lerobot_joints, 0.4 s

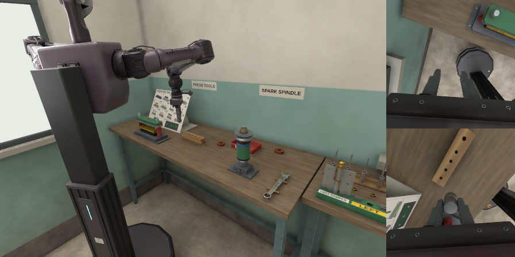R joints 99 54 -114 110 -73 -1 47, 435 -244 176, -1 0 -100, -99 -13 1, 27. L joints 132 54 -127 114 -79 20 -52, 440 271 316, 0 0 -100, -27 -96 0, 38. Torso joints 874. Base. Camera -684 -657 561, 89 26 -37, 25 -97 -8
{"right_j1.pos": 98.8, "right_j2.pos": 53.9, "right_j3.pos": -113.6, "right_j4.pos": 110.0, "right_j5.pos": -72.7, "right_j6.pos": -0.5, "right_j7.pos": 47.5, "right_grip.pos": 25, "left_j1.pos": 131.5, "left_j2.pos": 54.5, "left_j3.pos": -127.1, "left_j4.pos": 113.7, "left_j5.pos": -79.0, "left_j6.pos": 20.0, "left_j7.pos": -51.9, "left_grip.pos": 35, "t1.pos": 874.1, "forward.pos": 0.0, "left.pos": 0.0, "turn_left.pos": 0.0}

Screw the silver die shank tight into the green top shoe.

{"right_j1.pos": 104.6, "right_j2.pos": 41.6, "right_j3.pos": -115.8, "right_j4.pos": 108.5, "right_j5.pos": -71.3, "right_j6.pos": 5.5, "right_j7.pos": 40.3, "right_grip.pos": 0, "left_j1.pos": 132.1, "left_j2.pos": 54.5, "left_j3.pos": -126.9, "left_j4.pos": 113.7, "left_j5.pos": -79.5, "left_j6.pos": 20.6, "left_j7.pos": -52.1, "left_grip.pos": 35, "t1.pos": 869.6, "forward.pos": 0.0, "left.pos": 0.1, "turn_left.pos": 0.0}
